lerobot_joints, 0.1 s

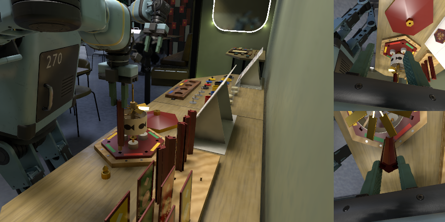R joints 118 33 -106 128 96 -77 17, 327 -112 211, 0 0 -100, 96 -27 0, 27. L joints 128 78 -103 110 -57 93 -74, 357 353 320, -13 -40 -91, 95 -32 1, 50. Torso joints 497. Base. Camera 533 -796 468, -7 93 -37, 99 10 4
{"right_j1.pos": 118.1, "right_j2.pos": 33.3, "right_j3.pos": -106.2, "right_j4.pos": 127.7, "right_j5.pos": 96.0, "right_j6.pos": -76.5, "right_j7.pos": 17.4, "right_grip.pos": 25, "left_j1.pos": 128.0, "left_j2.pos": 78.3, "left_j3.pos": -103.0, "left_j4.pos": 110.2, "left_j5.pos": -57.0, "left_j6.pos": 92.6, "left_j7.pos": -74.4, "left_grip.pos": 46, "t1.pos": 496.5, "forward.pos": 0.0, "left.pos": 0.0, "turn_left.pos": 0.0}

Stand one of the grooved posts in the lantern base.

{"right_j1.pos": 118.1, "right_j2.pos": 33.4, "right_j3.pos": -105.9, "right_j4.pos": 127.7, "right_j5.pos": 96.1, "right_j6.pos": -76.7, "right_j7.pos": 14.9, "right_grip.pos": 0, "left_j1.pos": 128.1, "left_j2.pos": 78.3, "left_j3.pos": -103.0, "left_j4.pos": 110.2, "left_j5.pos": -57.0, "left_j6.pos": 92.6, "left_j7.pos": -74.4, "left_grip.pos": 46, "t1.pos": 496.5, "forward.pos": 0.1, "left.pos": 0.0, "turn_left.pos": 0.0}
